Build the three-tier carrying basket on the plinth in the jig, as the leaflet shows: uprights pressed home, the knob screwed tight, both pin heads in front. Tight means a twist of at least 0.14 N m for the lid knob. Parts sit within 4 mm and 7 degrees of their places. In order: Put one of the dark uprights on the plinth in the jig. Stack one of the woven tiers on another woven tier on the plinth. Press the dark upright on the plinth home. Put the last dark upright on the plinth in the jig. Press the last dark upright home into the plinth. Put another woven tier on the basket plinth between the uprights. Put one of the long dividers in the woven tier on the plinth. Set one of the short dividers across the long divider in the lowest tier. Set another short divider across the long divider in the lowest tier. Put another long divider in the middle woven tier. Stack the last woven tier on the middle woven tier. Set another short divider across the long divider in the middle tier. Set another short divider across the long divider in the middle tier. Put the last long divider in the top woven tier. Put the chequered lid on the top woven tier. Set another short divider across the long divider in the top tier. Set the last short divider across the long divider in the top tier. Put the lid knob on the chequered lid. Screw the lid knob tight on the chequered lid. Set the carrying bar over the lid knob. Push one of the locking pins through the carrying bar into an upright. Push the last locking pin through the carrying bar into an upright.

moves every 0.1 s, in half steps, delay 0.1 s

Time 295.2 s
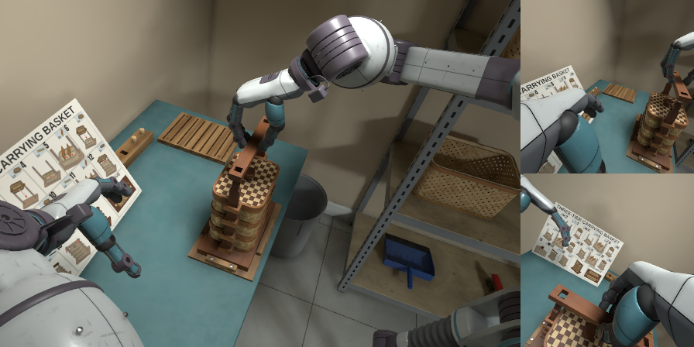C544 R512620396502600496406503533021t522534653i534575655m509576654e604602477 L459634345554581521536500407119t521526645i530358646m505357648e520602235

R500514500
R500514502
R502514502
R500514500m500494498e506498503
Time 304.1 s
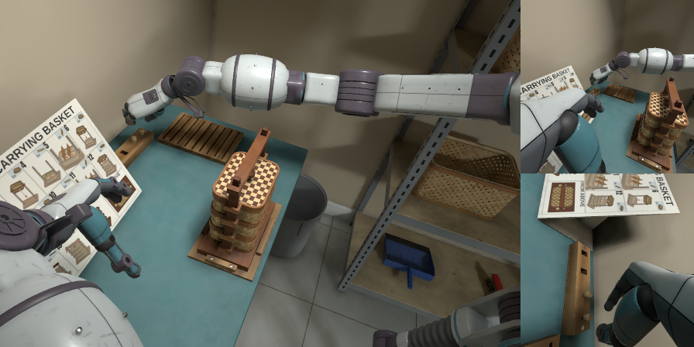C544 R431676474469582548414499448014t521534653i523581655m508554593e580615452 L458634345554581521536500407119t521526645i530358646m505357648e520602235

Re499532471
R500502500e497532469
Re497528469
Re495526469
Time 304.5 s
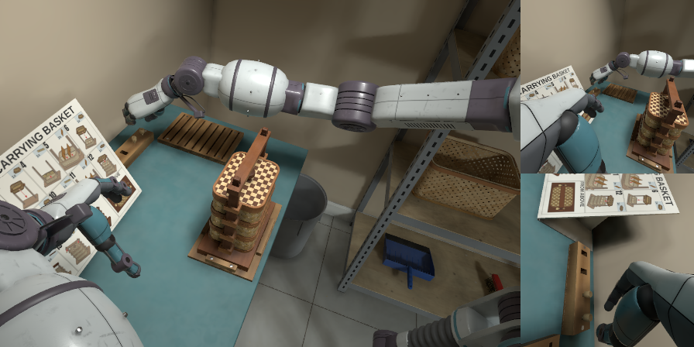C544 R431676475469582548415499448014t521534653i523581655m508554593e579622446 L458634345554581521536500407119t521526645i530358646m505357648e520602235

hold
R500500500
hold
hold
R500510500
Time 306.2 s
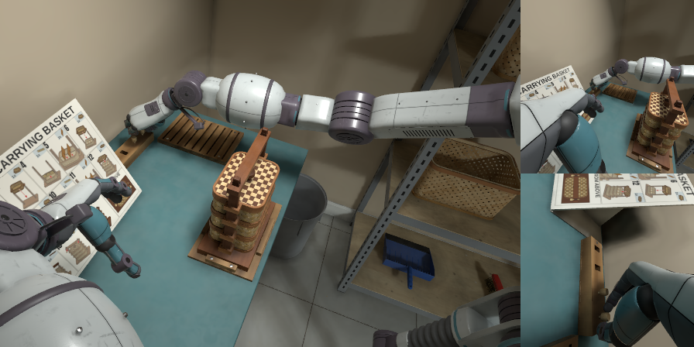C544 R431686475470582548414499448008t522537653i524577655m508554593e577626439 L458634345554581521536500407119t521526645i530358646m505357648e520602235

Rt500503500i501494500
Rt500503500i501494499
Rt500499500i500498499
Rt500503499i500495498m500500499
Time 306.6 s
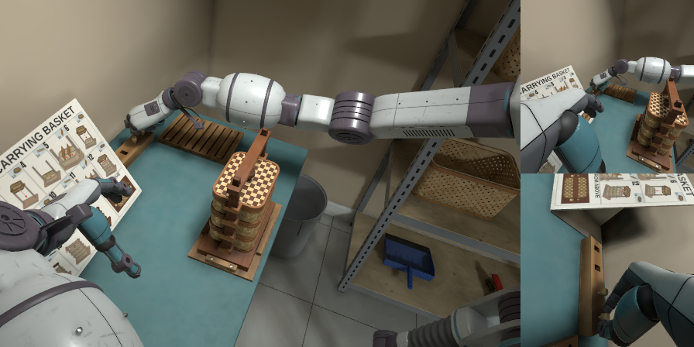C544 R431686475470582548414499448003t522540653i524572655m508554593e577626439 L459634345554581521536500407119t521526645i530358646m505357648e520602235

Rt501507498i501492498m500500496
Rt501505499i501495499
R500496500t500504499i500496499m500500496
R500484500m500500496
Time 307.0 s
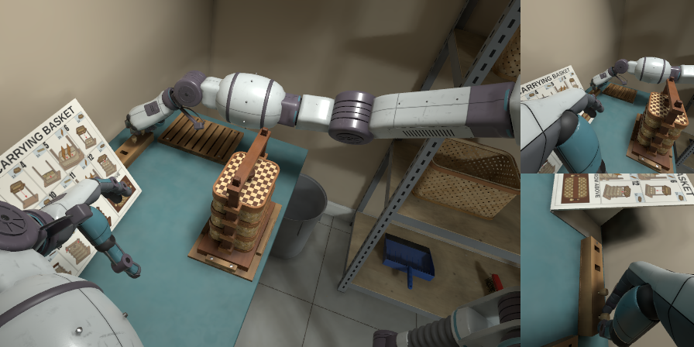C544 R431686475470582548414499448002t522540653i524571655m508554589e577626439 L458634345554581521536500407119t521526645i530358646m505357648e520602235

R500466502m500500496
R500450502m500500497
R505442497500502500500
R512438488497506504500
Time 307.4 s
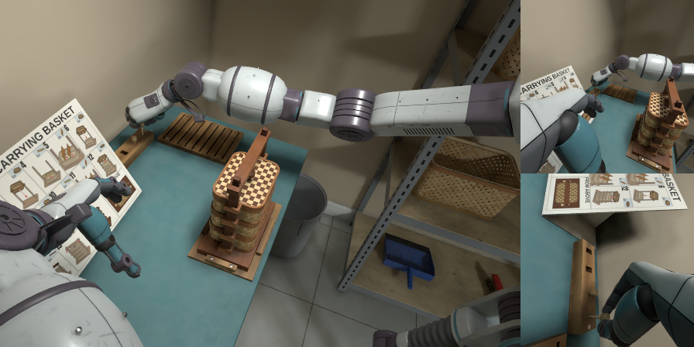C544 R431678475470582548414499449003t521540653i524571655m509555585e578625441 L458634345554581521536500407119t521526645i530358646m505357648e520602235

R524434478492510509500
R538430466490516515500t501505499i501495499m500500499
R548424451487522520500i501494498m500500498
R558424444486526522500t501506499i501493498m500500497e566566490
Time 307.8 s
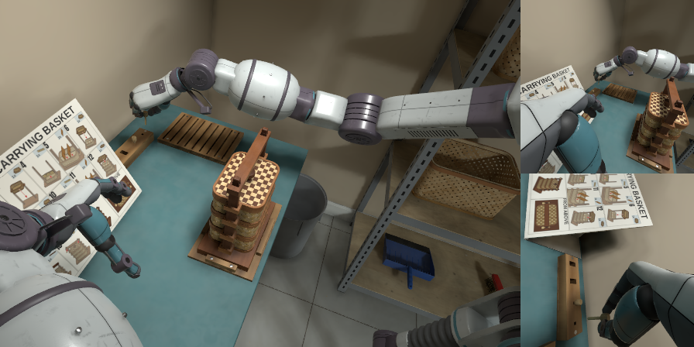C544 R437663469468582546410489457002t521540653i524571655m509555584e587630446 L458635345555581521536500407119t521526645i530358646m505357648e520602235

R560426441486528522500t501508498m500500497e561570475
R562430439488528524500i501493498m500501497e555570462
R565434438490528525500t502509497i502492497m500501497
R567436436492528525500t502510498i502490497
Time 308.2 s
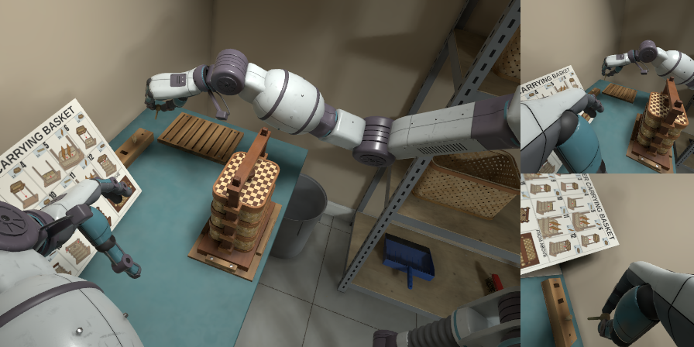C544 R449649458463582545407472475002t521541653i524571655m509555581e600645442 L459635345555581521536500407119t521526645i530358646m505357648e520602235

R567440434496528524500
R570444432498528524500
R570446430498528526500
R572450429500526526500
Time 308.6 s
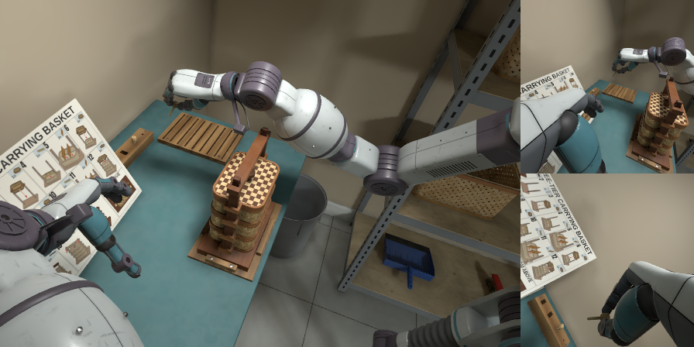C544 R465634443457576549412452497002t521541653i525571655m509556579e610658428 L459634345554581521536500407119t521526645i530358646m505357648e520602235

R576454429504526525500e541546424
R578458430506526525500e546534451
R579464428506524527500e551526474
R581472426508522528500e554528466
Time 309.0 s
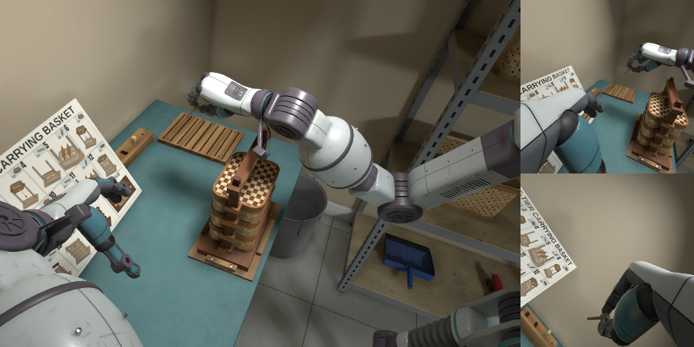C544 R482624429453566558424436511002t521541653i525571655m509556579e619668413 L458634344554581521536500407119t521526645i530358646m505357648e520602235

R581478424510522528500e555524474
R581482422512520528500e558524467
R581488422514516529500e566524458
R584496420515514531500e571522463
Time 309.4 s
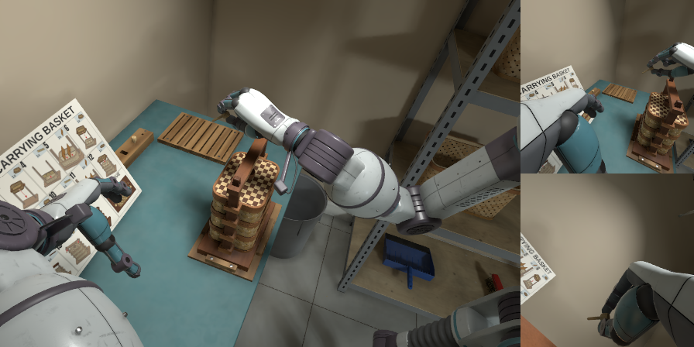C544 R499618414449552569441421517002t521541653i525571655m509556579e631673408 L458634345554581521536500407119t521526645i530358646m505357648e520602235

R584502418517512533500e574516471
R582508420517510533500e573514473
R578514417519508531500e570508479
R572522416519506533500e560504489
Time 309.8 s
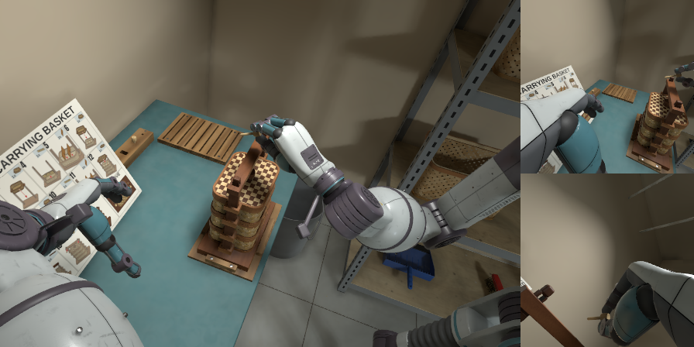C544 R517617398445531577463408511002t521541653i525571655m509556579e647677401 L459634345554581521536500407119t521526645i530358646m505357648e520602235

R563530413519504533500e545500499
R553540409519500531500
R532544412518498529500t503509497i501491497
R507546418515498523500
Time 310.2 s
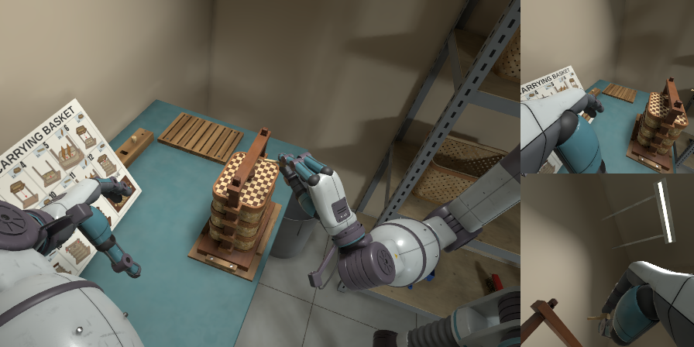C544 R530622380441508580487401500002t521541653i525571655m509556579e657677401 L459634345554581521536500407119t521526645i530358646m505357648e520602235

R482540434512500516500e458502487
R467534454507500509500e446500493
R463522476e454500497
R469512493e470500495
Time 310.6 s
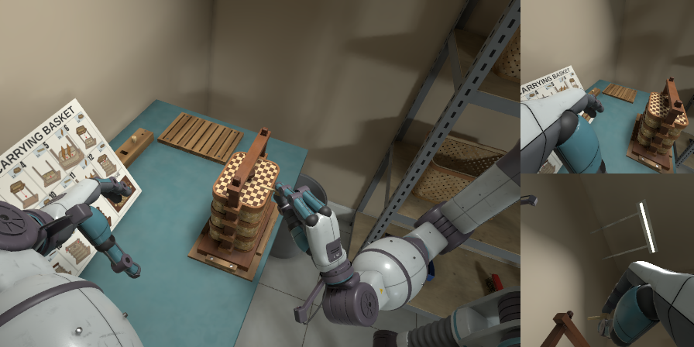C544 R527629368440495580498400493002t522541653i525571655m509556579e651678399 L458634344554581521536500407119t521526645i530358646m505357648e520602235

R475504502t502508498i501492498e482500497
R481500505t502505499i500495499e488500498
R487500504t501504499i500496499m500500502
R493500503t501504499m500499503
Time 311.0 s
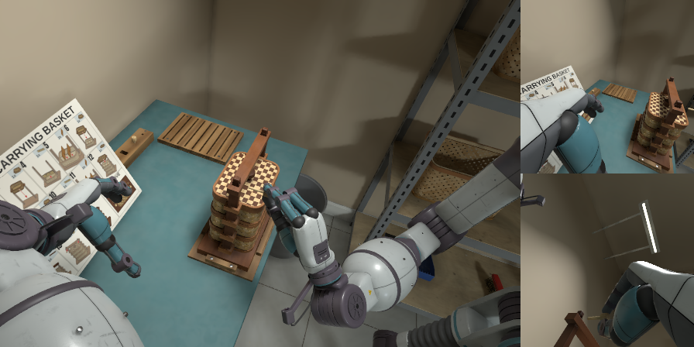C544 R522630368440496580498400493003t522541653i524571656m509556579e646678398 L459634345554581521536500407119t521526645i530358646m505357648e520602235

Rm500499504
hold
hold
R500500500500498502500
R498500500502498502500
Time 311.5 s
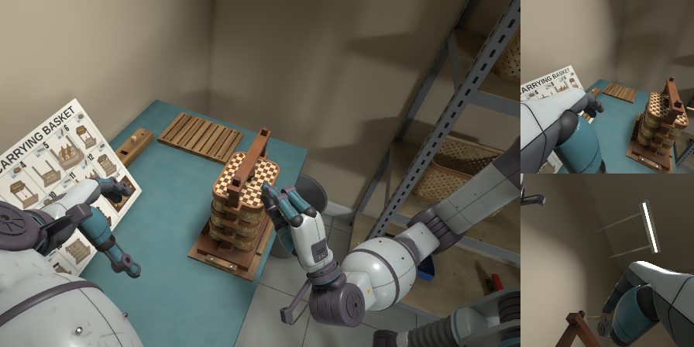C544 R522630369440496580497400493002t522541653i524572656m509555583e645678398 L458634345554581521536500407119t521526645i530358646m505357648e520602235

R496500501502498502500
R496500501502496502500
R493500503502496502500
R489500504502498502500
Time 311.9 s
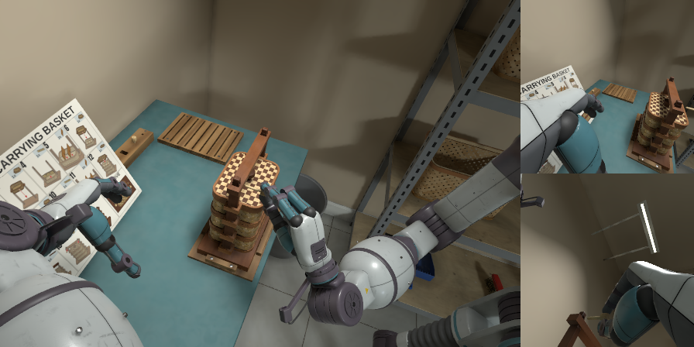C544 R521630369438494579499400492002t522541653i524572656m509555583e645677400 L458634345554581521536500407119t521526645i530358646m505357648e520602235

R489502504
R489504502
R489504502
R491500503
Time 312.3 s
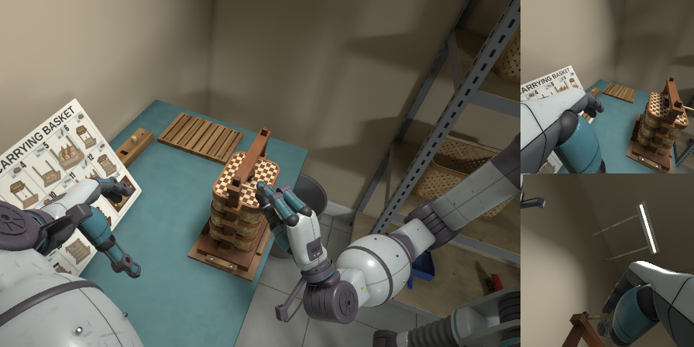C544 R519630369438493578501400491002t522541653i524572656m509555583e643677401 L458634345554581521536500407119t521526645i530358646m505357648e520602235

R493500503
R493500503
hold
hold
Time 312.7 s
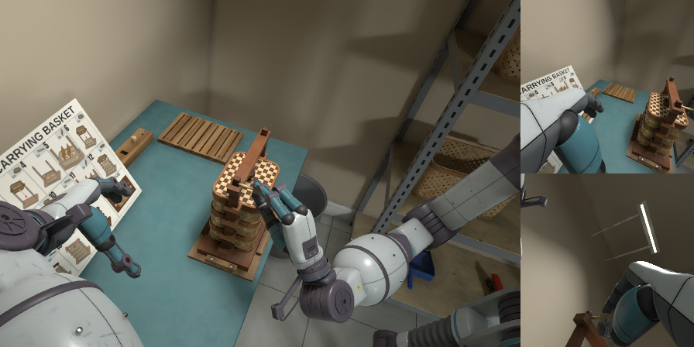C544 R517631370438493578501400491002t522541653i524572656m509555583e642677401 L458634345554581521536500407119t521526645i530358646m505357648e520602235

hold
R496500501
R491500503
R487498504
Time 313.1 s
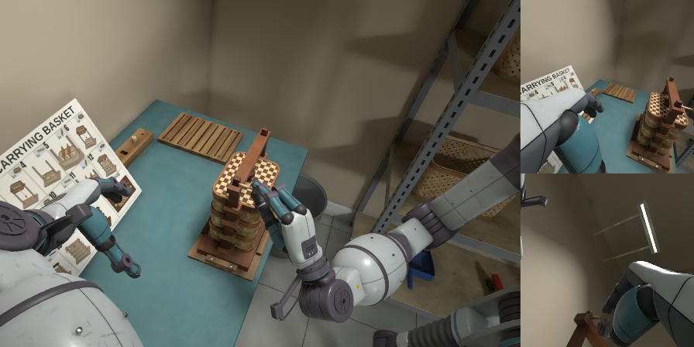C544 R517631370438493578501400491002t522541653i524572656m509555583e642677401 L459634345554581521536500407119t521526645i530358646m505357648e520602235

R485500504
R485500504
R489500502
hold
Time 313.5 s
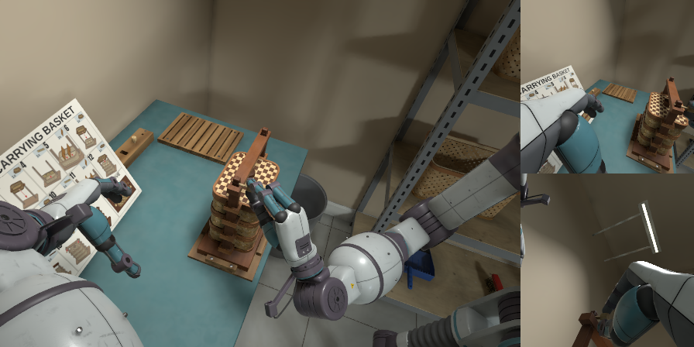C544 R514631371438493578500400491002t522541653i524572656m509555583e639677401 L458634345554581521536500407119t521526645i530358646m505357648e520602235

hold
hold
Rt500502499i501497499
Rt499500500i500499500
Rt500499500i500501500
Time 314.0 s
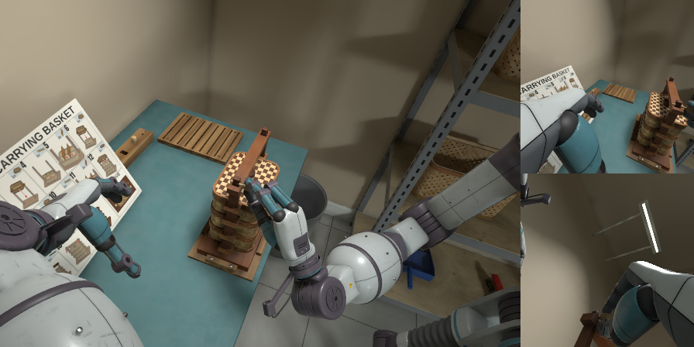C544 R513630371438493578501400491003t522540653i524572655m509555583e639677401 L458634345554581521536500407119t521526645i530358646m505357648e520602235

hold
Rt501499500i500501500
Ri500502500
Rt500495500i499505500
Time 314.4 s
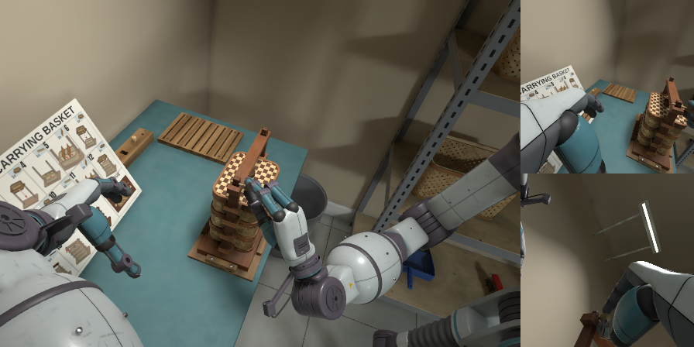C544 R513630371438493578501400491005t522539653i524573656m509555583e639677401 L458634345554581521536500407119t521526645i530358646m505357648e520602235

Ri499508499m500500503
Ri499506499m500501505
Rt499500500m500501505
R504500499m500500503
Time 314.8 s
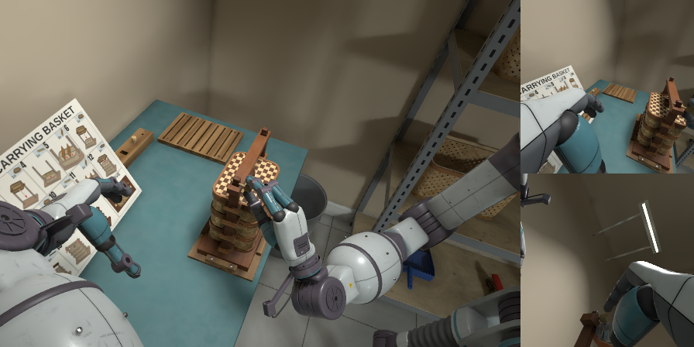C544 R513630371438493578501400491013t522534653i523580655m509555586e639677401 L458634345554581521536500407119t521526645i530358646m505357648e520602235

R515500494t500502500m500500503
R526504490i500499500
R529512486m500500503
R522524487
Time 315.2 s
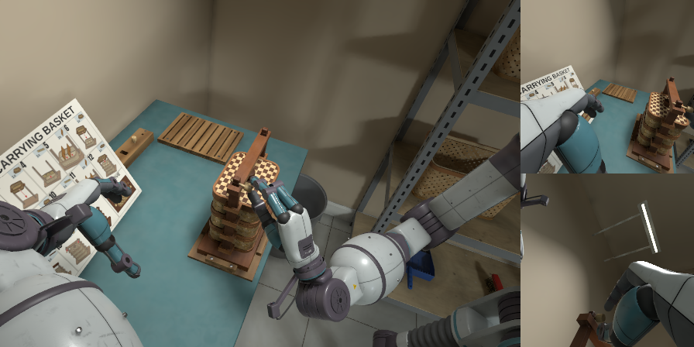C544 R516631370438493578500400491012t521536653i523581655m509555590e641677401 L458634345554581521536500407119t521526645i530358646m505357648e520602235

R514534488
R503532492m500499501
R492518499
R485506506
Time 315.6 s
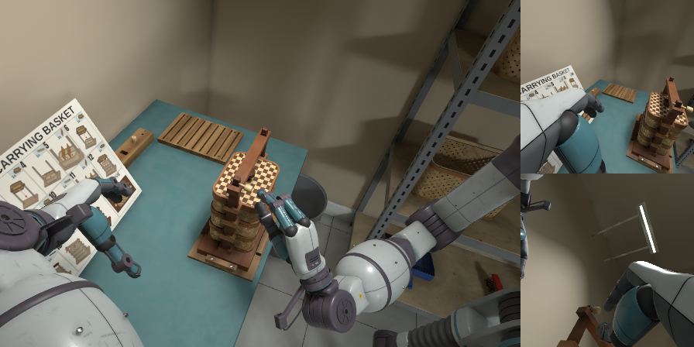C544 R520637368438493578501400491011t521536653i523580655m509555592e644677400 L459634345554581521536500407119t521526645i530358646m505357648e520602235

R485500508
R485498508
R487498506
R491498505
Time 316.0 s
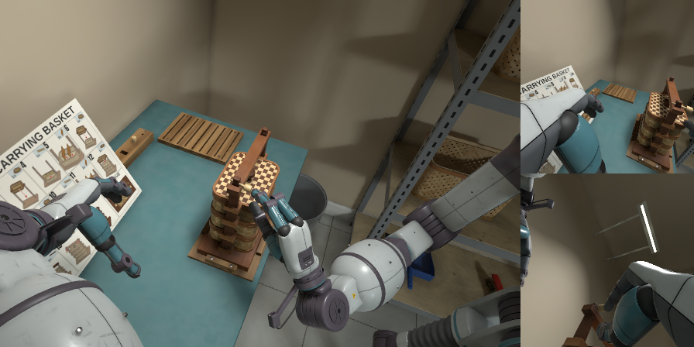C544 R517637369438493578501400491011t521536653i523580655m509554593e642677400 L458634345554581521536500407119t521526645i530358646m505357648e520602235

hold
hold
hold
R500502500t500499500i500501500
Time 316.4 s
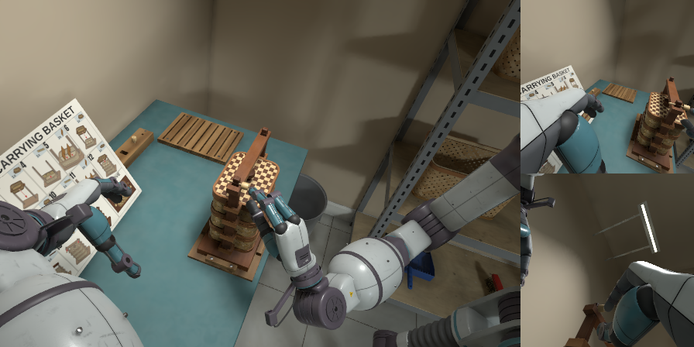C544 R515637369438493578501400491011t521536653i523580655m509554593e641677400 L459634345554581521536500407119t521526645i530358646m505357648e520602235

R509502497t500498500i500503500
R521500493
R532496491
R533490495498500498500
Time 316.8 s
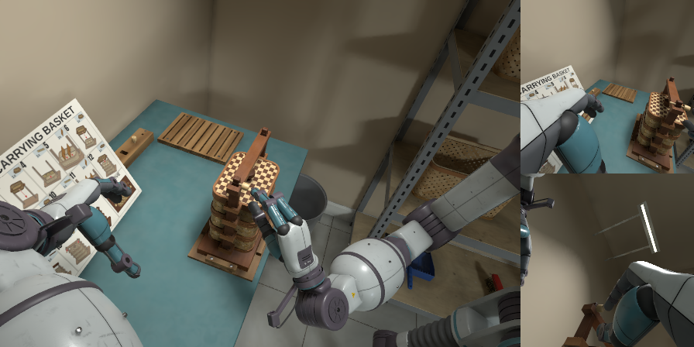C544 R517637369438493578500400491013t521535653i523582655m509554593e643677400 L458635345554581521536500407119t521526645i530358646m505357648e520602235

R519476509497500491500i500499500
R502462525495498483500
R485448544492496476500
R475438557491496470500
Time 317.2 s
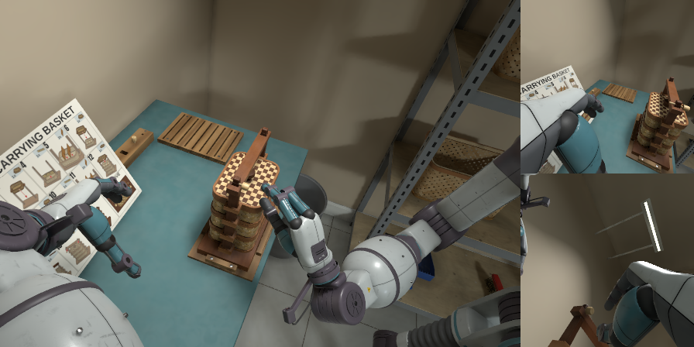C544 R521633371437499578494400494013t521534653i523582655m509554593e648677401 L459634345554581521536500407119t521526645i530358646m505357648e520602235

R467432568489494468500
R462434571489492466500e487494518
R458440574489490466500e472492526
R451446577491488466500e456488533
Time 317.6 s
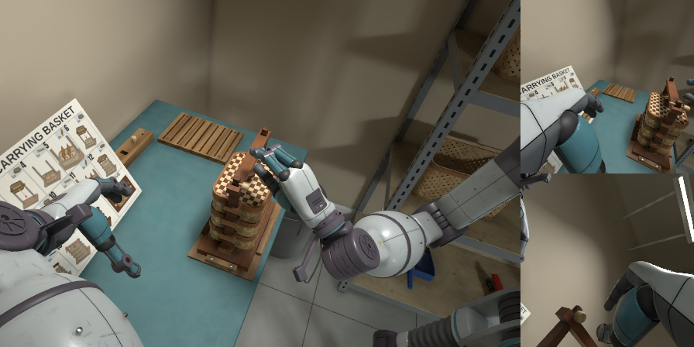C544 R514620384436520575471404500013t521534653i523582655m509554593e647677403 L459634345554581521536500407119t521526645i530358646m505357648e520602235

R445458580492486464500e446482546
R440464582491486466500e433472562
R436478583491484466500e433462578
R430494582491484466500e437454587
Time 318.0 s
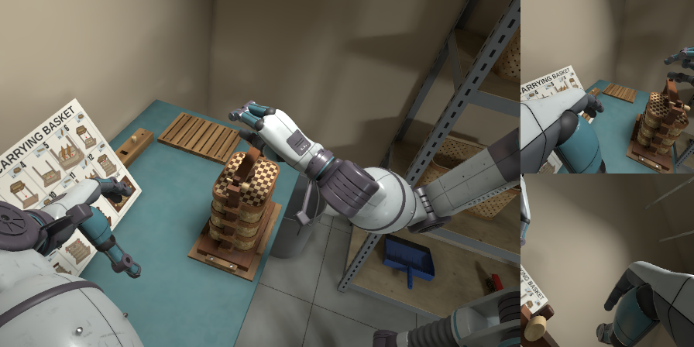C544 R503612400438540567448415502013t521534653i523581655m509554593e636673412 L458634345554581521536500407119t521526645i530358646m505357648e520602235

R426508581493484466500e445448590
R424518581495484469500e453444590
R425534577495482471500e462446585
R425540573494482473500e467446578
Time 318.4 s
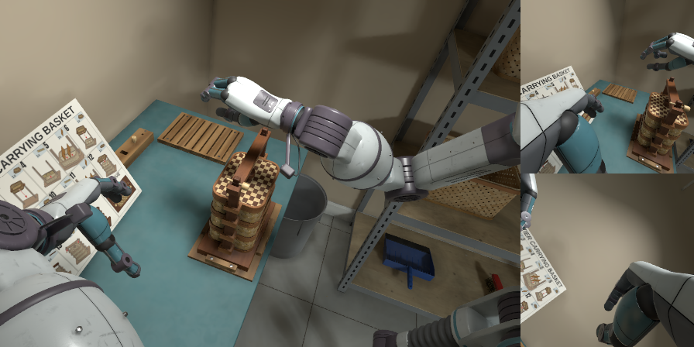C544 R488614416442557559429430498013t521534653i523581655m509554593e624663430 L458634345554581521536500407119t521526645i530358646m505357648e520602235

R426546571496484473500e471444568
R424548569498484475500e472444562
R427556565500482476500
R429564563500482476500
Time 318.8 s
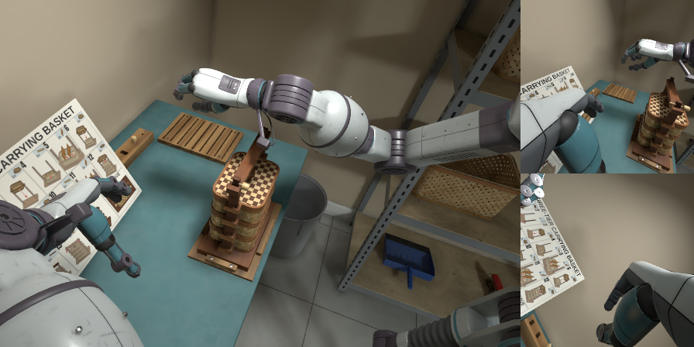C544 R472623430448568551418444490013t521534653i523582655m509554593e617651444 L458634345554581521536500407119t521526645i530358646m505357648e520601235

R427562561500482478500
R428564557502484478500
R430568558504482476500
R430570556504482476500
